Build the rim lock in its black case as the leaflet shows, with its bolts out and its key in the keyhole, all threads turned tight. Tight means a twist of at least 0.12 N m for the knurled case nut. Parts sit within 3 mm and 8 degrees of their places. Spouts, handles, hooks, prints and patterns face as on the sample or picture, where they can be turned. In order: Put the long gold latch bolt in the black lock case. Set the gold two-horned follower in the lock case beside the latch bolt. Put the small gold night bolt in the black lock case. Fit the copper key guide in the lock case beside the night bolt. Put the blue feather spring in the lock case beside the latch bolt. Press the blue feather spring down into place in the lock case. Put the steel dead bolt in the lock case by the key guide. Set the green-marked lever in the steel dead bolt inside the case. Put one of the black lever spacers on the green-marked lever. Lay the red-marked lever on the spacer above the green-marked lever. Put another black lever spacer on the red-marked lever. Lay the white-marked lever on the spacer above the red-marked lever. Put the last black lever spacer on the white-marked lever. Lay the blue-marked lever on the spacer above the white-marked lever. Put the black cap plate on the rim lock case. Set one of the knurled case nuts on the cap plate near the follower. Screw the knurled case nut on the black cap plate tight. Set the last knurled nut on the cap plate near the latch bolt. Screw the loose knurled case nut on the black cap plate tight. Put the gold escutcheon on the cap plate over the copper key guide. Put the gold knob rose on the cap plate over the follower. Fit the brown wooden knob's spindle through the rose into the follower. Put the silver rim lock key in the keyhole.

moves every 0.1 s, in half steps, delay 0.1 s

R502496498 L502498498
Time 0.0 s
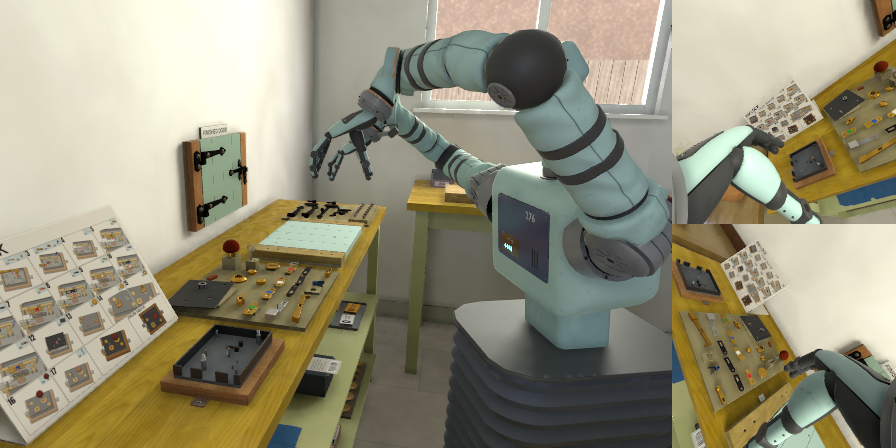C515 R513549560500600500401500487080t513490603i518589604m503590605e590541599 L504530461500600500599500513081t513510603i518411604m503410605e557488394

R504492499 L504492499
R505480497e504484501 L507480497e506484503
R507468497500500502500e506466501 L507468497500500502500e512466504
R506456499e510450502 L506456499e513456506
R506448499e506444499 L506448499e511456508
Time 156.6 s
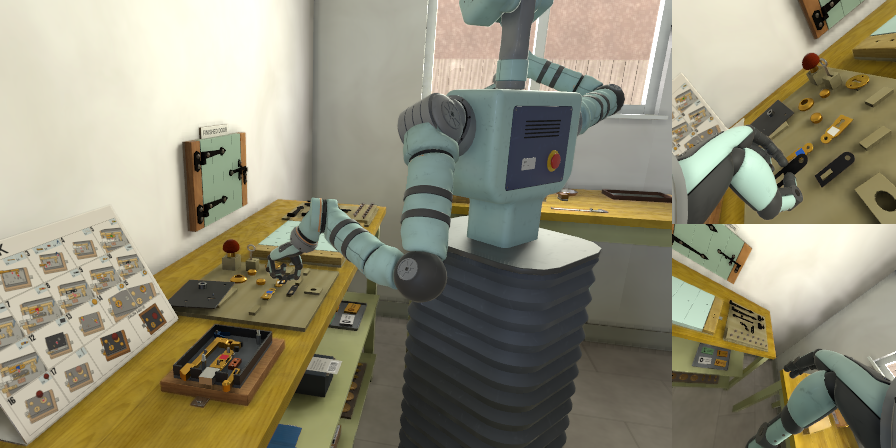C515 R628512652500600499441500581080t513490603i518589604m503590605e701496600 L473603505502599513599500485005t515475590i515451592m506463556e539570436

L472492400500502500500
L472494400498502502500
L474496400498504502500
L474498400
L472498402498502500500
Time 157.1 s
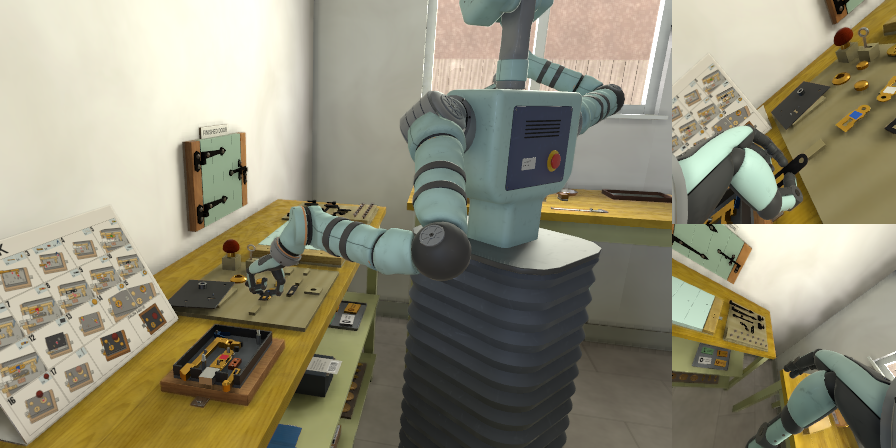C515 R628512652500600499441500581080t513490603i518589604m503590605e701496600 L465601477502599513598500482005t515475591i515451592m506463556e543552419

L472500402498502500500
L474502402498502500500
L474504400498502502500e506474489
L474508402e512506502
L476512413e505518507
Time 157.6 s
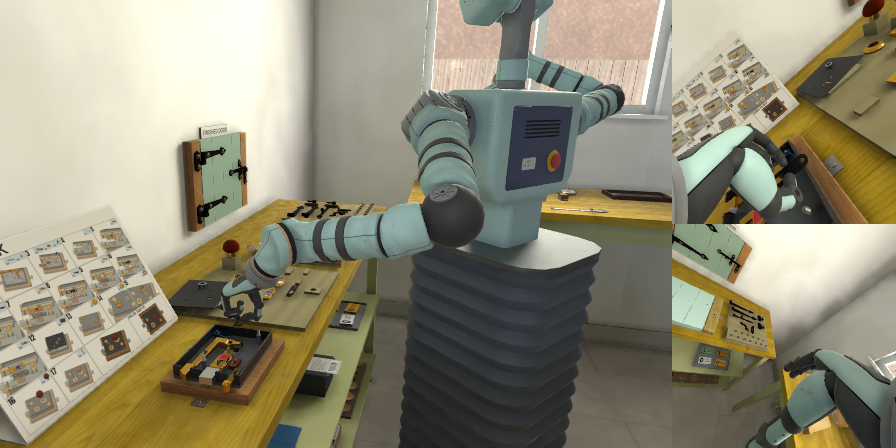C515 R628512652500600499441500581080t513490603i518589604m503590605e701496600 L458602449503599512598500480005t515475591i515451592m506463556e543537411

L480516426498502500500e500524510
L486518449e498526512
L494518477
L497512491
hold
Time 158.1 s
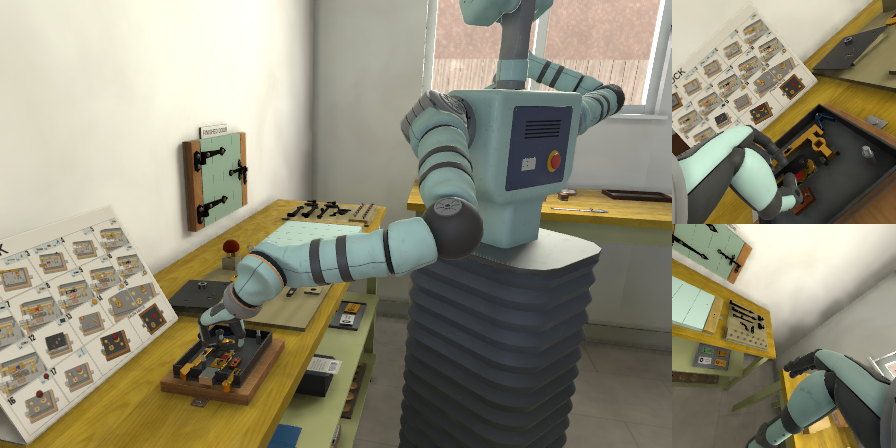C515 R628512652500600500441500581080t513490603i518589604m503590605e701496600 L453606433503599511598500479005t515475591i515451592m506463556e543543413

hold
hold
hold
L500498502
L499498504
hold
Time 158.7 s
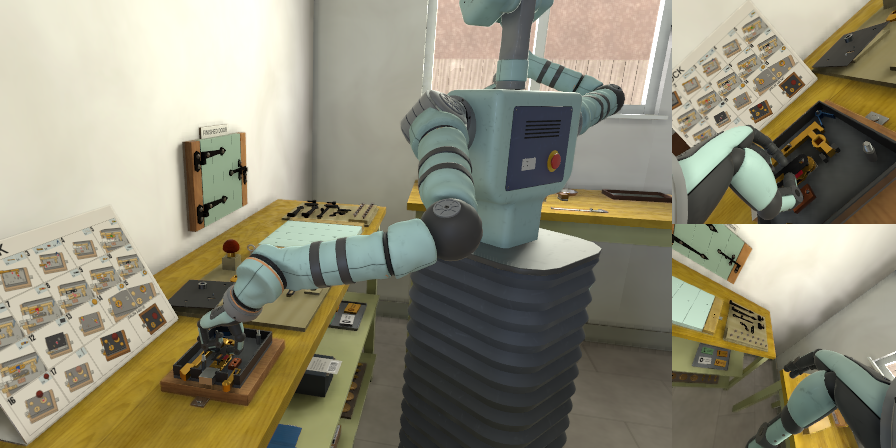C515 R628512652500600500441500581080t513490603i518589604m503590605e701496600 L453607432503599511598500479005t515475591i515451592m506463556e543543413

hold
hold
L500498500502500500500
L498500500502498500500
L498504502
L500508502
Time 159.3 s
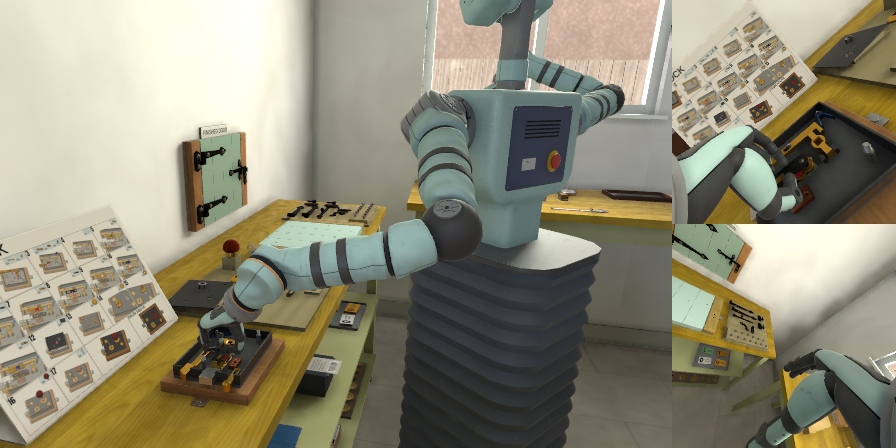C515 R628512652500600500441500581080t513490603i518589604m503590605e701496600 L453607432502599512598500479005t515475591i515451592m506463556e543543414

L500510502
L500510502
hold
hold
hold
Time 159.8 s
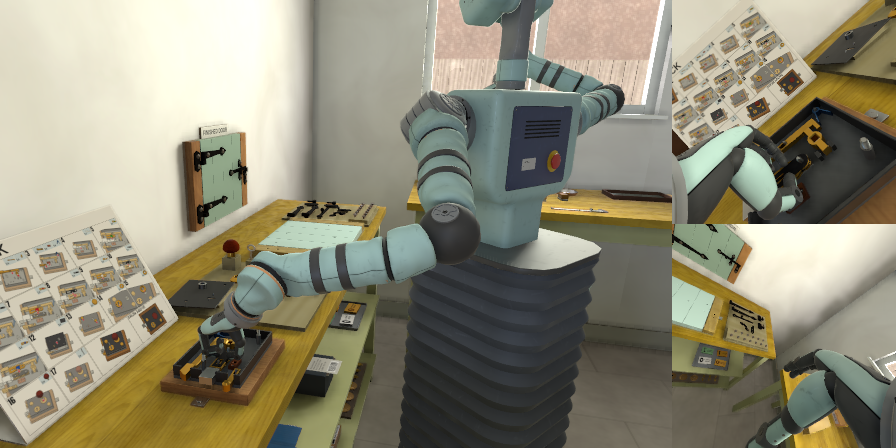C515 R628512652500600500441500581080t513490603i518589604m503590605e701496600 L453610433502599512598500480005t515475591i515451592m506463556e543545414

Lt500498499i500502499
Lt500501500i500501500
Li500499500
Lt500502500i500498500
Lt500503500i500497500
Lt500503500i500496500
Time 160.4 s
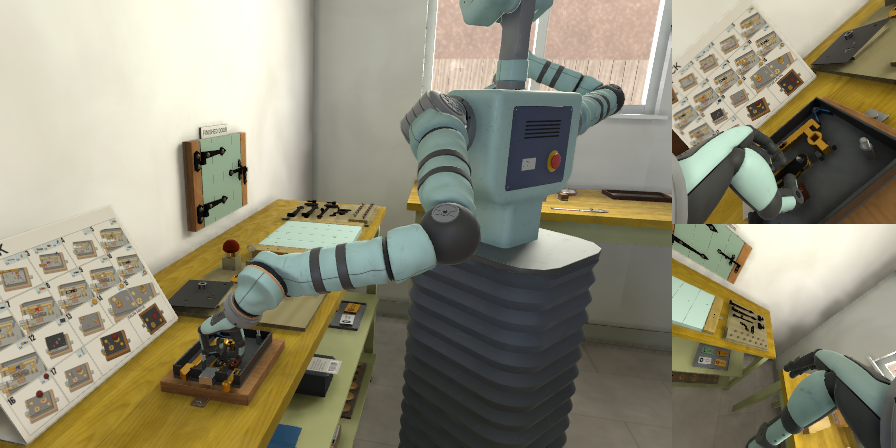C515 R628512652500600500441500581080t513490603i518589604m503590605e701496600 L453610432502599512598500480007t514476591i515450592m506463556e543545414

Lt500503500i499492500m500500503
Lt500501500i499494500m500500505
hold
Li500499500m500500504
hold
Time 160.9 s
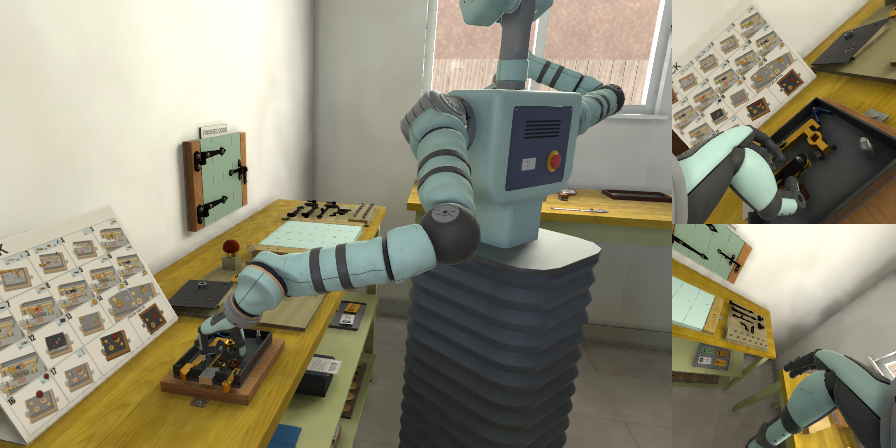C515 R628512652500600500441500581080t513490603i518589604m503590605e701496600 L453610432502599512598500480014t514479591i514442592m506463560e543545414

hold
L501486506t499503500i499497500
L501474516
L505472543
L510474571500498498500
L514480587500496498500
